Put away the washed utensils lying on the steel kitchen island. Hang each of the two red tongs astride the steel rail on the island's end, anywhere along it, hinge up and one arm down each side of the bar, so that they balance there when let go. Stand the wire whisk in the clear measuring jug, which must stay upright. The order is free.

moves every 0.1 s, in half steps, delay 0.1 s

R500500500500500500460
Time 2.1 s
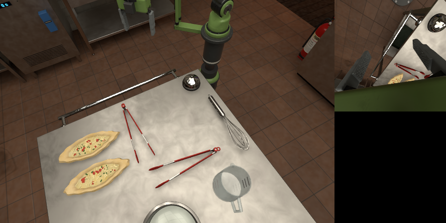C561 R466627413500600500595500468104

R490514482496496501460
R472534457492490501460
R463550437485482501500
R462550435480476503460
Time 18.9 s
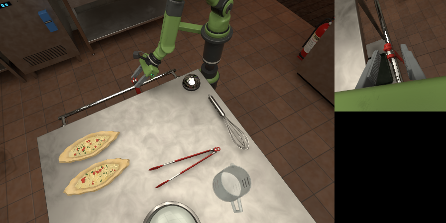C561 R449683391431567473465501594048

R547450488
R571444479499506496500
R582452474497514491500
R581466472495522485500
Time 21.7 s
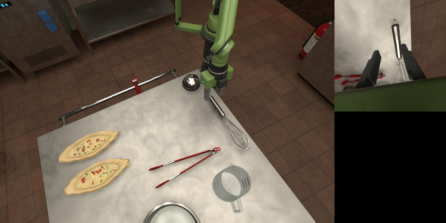C561 R540667355503599489590502544048

R516512490499504496500
hold
hold
R499502498
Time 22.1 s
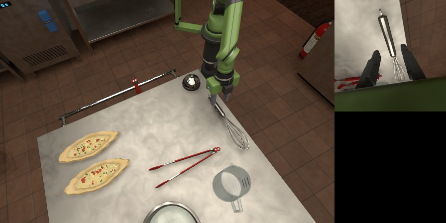C561 R545671352506599487592500539048

R496522495500496500500
R494544489500494500500
R496552489500494500500
R499548490500494500500
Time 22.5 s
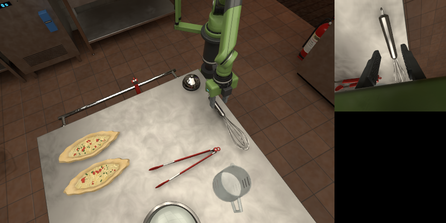C561 R545675351506599488591500541048

R500540494
R501532496
R501518497
hold
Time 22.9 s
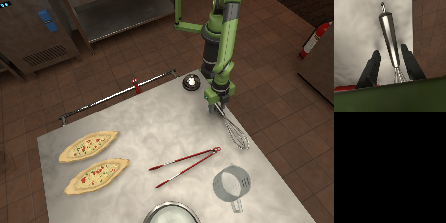C561 R545684350506599488590499543048

R500502500
hold
hold
R505500502500504500500
R511498507500510500500
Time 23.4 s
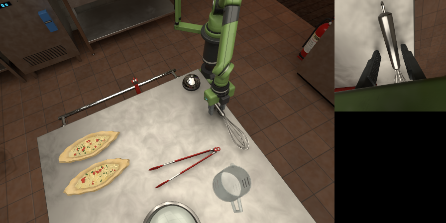C561 R545685350506599488590500543048

R510498505
hold
hold
hold
R495502498500496500500
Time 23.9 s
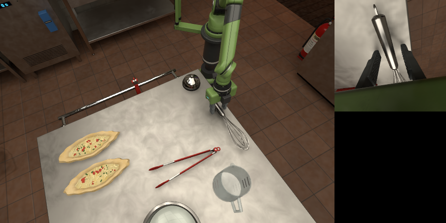C561 R546685350506599487592500539048

R492502494500492500500
R492500494500492500500
hold
hold
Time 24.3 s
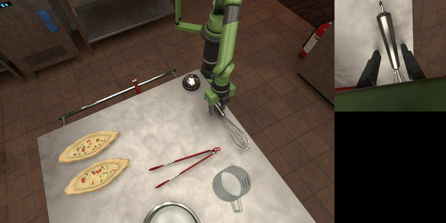C561 R545685350506599488590500543048

hold
R506500504500506500500
R511500507500510500500
hold
hold
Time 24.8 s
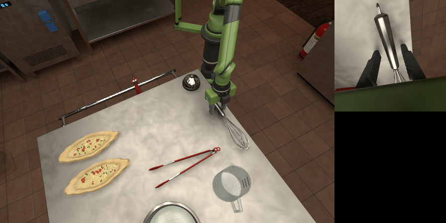C561 R546685350506599488592499540048

hold
R495500498500496500500
R492502494500492500500
R492502494500492500500
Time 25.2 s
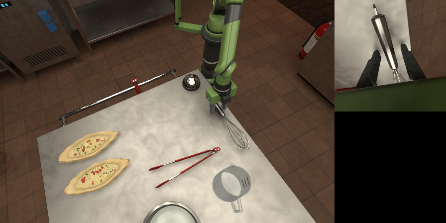C561 R546685350506599488591500541048

hold
hold
hold
R500500500500500500460
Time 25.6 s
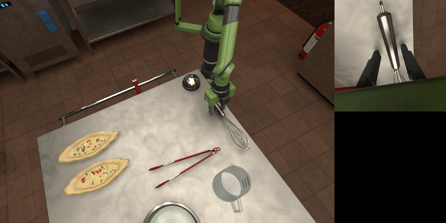C561 R545685350506599488590500543048

R500500500500500500460
R500500500500500500460
R500500500500500500462
hold
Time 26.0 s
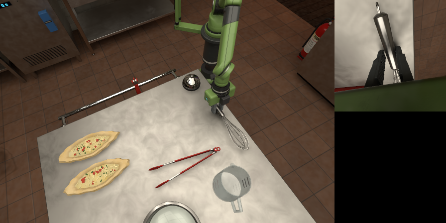C561 R545685350506599488590500543020

hold
R497482497499498503500
R490450495498494507500
R480426486497488516500
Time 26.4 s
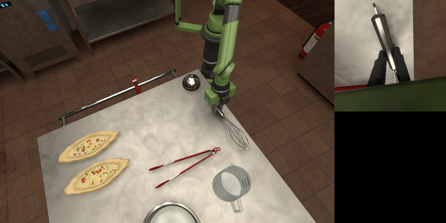C561 R544681349505599487589502545019

R470422481498482524500
R463428473499478532500
R460434471497476535500
R461436467495476535500
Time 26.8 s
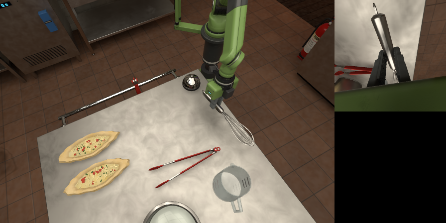C561 R538668345490598486582516555019

R465436466497474533500
R466434463497474533500
R467434461497474533500
R470432457495476534500
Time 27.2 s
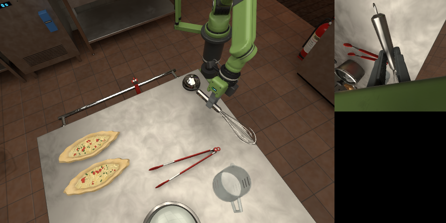C561 R531655338471593480565535568019

R474434456495476535500
R476434455497476533500
R479434452497474533500
R478432450497476533500
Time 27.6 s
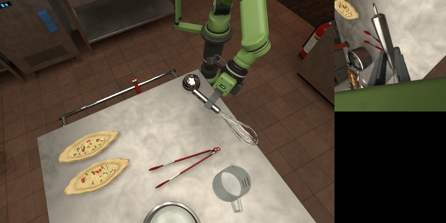C561 R526641330454584471543549576019

R482432449495476535500
R487434450495476534500
R490436446495474534500
R492438446497474533500
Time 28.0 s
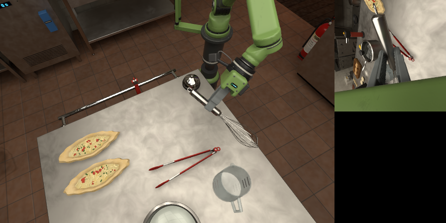C561 R523628319442571460517558580019

R494440445497474533500
R495440444497476533500
R499442443495476534500
R502446444495474535500
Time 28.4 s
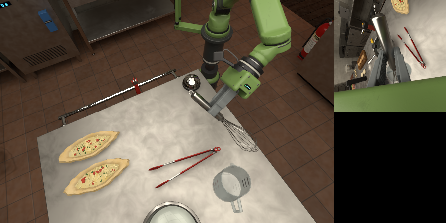C561 R521616308435556448489560579019

R504448446495474535500
R506450445497474533500
R511454445497474533500
R513458445497474533500
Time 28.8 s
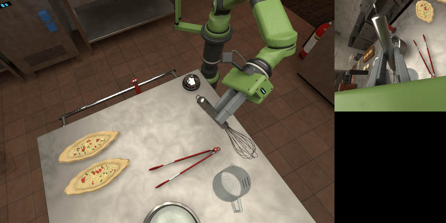C561 R522606297434539436461556573019

R515462446495474534500
R516464448495474534500
R518468449495474534500
R514482444496476531500
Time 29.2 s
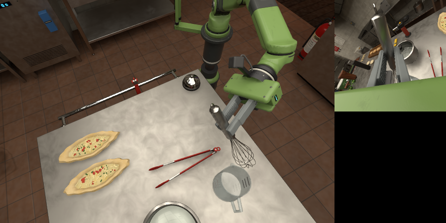C561 R525598287440522423437546563019

R509502440497478529500
R504512450499484522500
R503508471
hold
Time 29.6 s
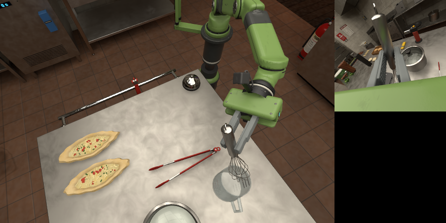C561 R527598276447511416422534553019

R500500500498500501500
hold
hold
hold
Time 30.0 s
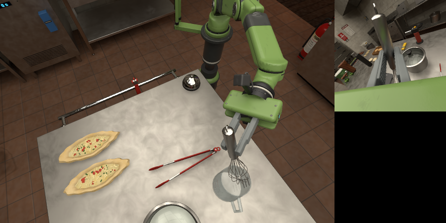C561 R527598276447510416422534553019

R505534496
R509568495
R514594491
R514592493
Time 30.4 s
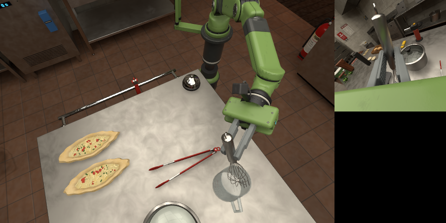C561 R528607275447510416422534553019

R514592493
R509578497
R506568498
R502554499
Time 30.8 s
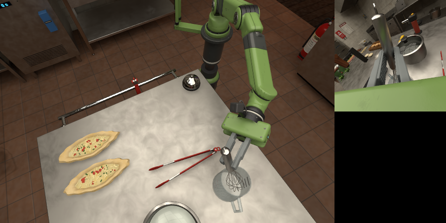C561 R531624274447510416422534553019

R502544499
R500536500
R500522500
hold
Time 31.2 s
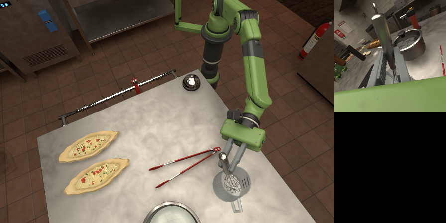C561 R531633274447510416422534553019

hold
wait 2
R500500500500500500540
R500500500500500500540
R500500500500500500540
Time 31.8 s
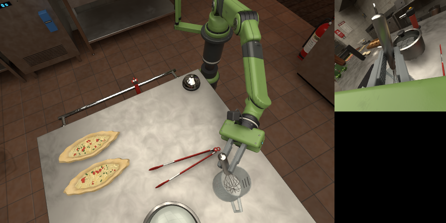C561 R531633274447510416422534553019

R500500500500500500540
R500500500500500500533
hold
hold
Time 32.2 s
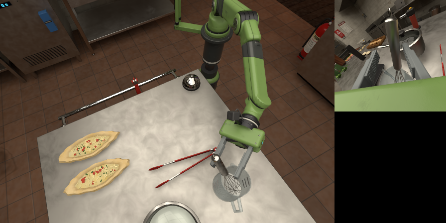C561 R531633274447510416422534553062

hold
R510498516
R525492542
R542482566
R549476578
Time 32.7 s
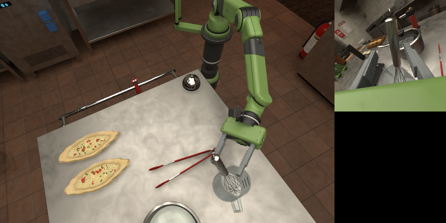C561 R533632277447510416422534553062

R550468582
R549462578
R538466561
R520480533
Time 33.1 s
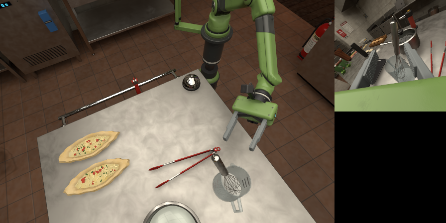C561 R543626293448510415422534552062

hold
hold
hold
R491500499494506487471
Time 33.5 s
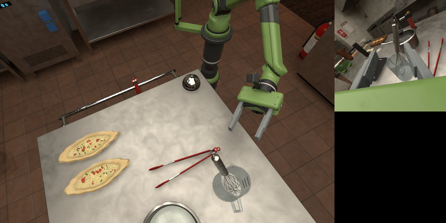C561 R545624297447510416422534553062

R481500500484514474500
R477500502480518467500
R477502502480518467500
R480502503480518467500
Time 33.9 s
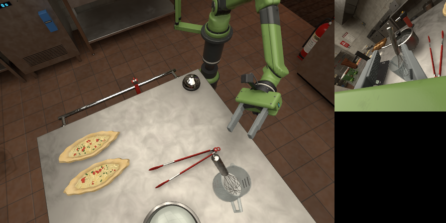C561 R542624297442511419434552555043

R478502503480518467500
R480504505479516469500
R480506505479518469500
R480506505479518469500
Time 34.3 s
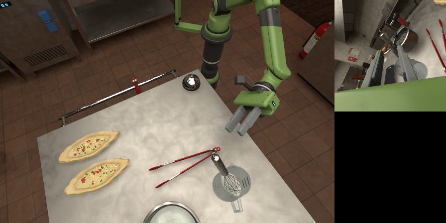C561 R537625298434514426458575552033

R482508504479518469500
R483508506479518469500
R486510507478518467500
R486510507479518469500
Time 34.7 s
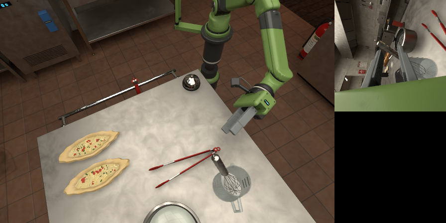C561 R534626299430518431479587544033

R486512507479520469500
R487514506479520469500
R489514506477520470500
R490516508477520472500
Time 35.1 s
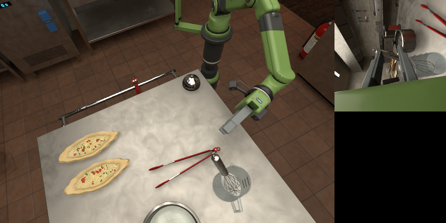C561 R532629300425524438504595532033

R490516508479518471500
R492516507479518469500
R494518506477520470500
R496520508477522470500
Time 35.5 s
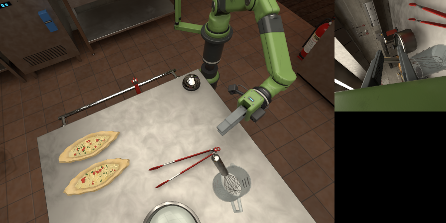C561 R530632302423530444527595515033

R496520508479522471500
R496520508479520471500
R498520507477520472500
R500522506477522472500
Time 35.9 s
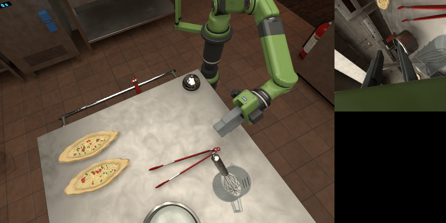C561 R529636303422538450546589495033

R503524508479522471500
R503526508479522471500
R505524507477522472500
R506524504480524473500
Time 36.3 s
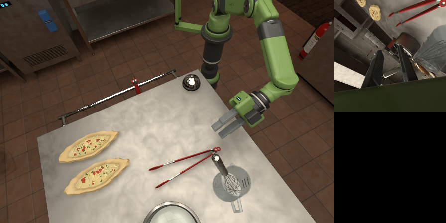C561 R530641305423546456560576474033

R506524504479524471500
R508526506480524473500
R508526506480524473500
R512528504480524473500
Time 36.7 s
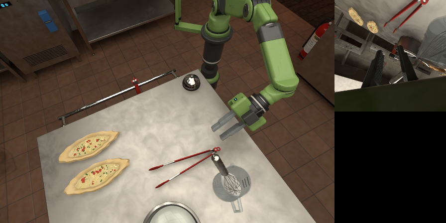C561 R531645306426554461567558453033

R512528504480524473500
R512530504481526471500
R514530504481526471500
R513532502482526472500
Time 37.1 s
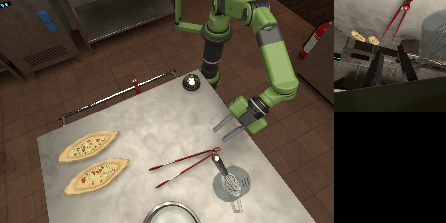C561 R533651307431564466566537435033

R515532501483526474500
R515534501482526472500
R517536500482526472500
R517538500484528474500
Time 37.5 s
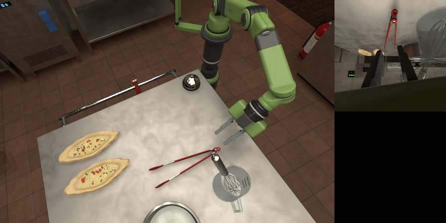C561 R537658307438572469558516420033

R516544499486528473500
R511558496487526475500
R504564494488522479500
R501546496494514487500
